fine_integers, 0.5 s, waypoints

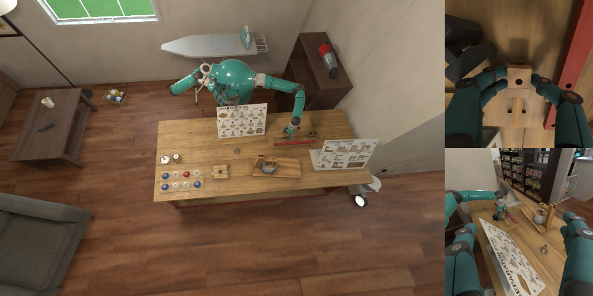R 358 25 1321, 20 93 -29, 98 -21 1, 126, tips 0 -75 146, 12 74 147, -12 74 147. L 317 577 896, 0 0 -100, 95 33 0, 31, tips 0 25 146, 12 -23 147, -12 -24 147. Base. Camera 1238 203 2351, -41 -9 -91, -24 97 1
35830,2512,132092,-15998,-13044,-11947,12610,0,-7489,14558,1151,7362,14674,-1152,7362,14674,31705,57723,89611,18226,25566,2,3122,0,2468,14595,1152,-2302,14716,-1151,-2426,14691,0,0,0

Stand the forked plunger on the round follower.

35815,2558,132075,-15998,-13042,-11944,12610,0,-7487,14560,1152,7361,14675,-1152,7361,14675,31707,57723,89623,18312,25602,-71,894,0,1475,14386,1151,-1412,14536,-1151,-1557,14573,23,-43,0
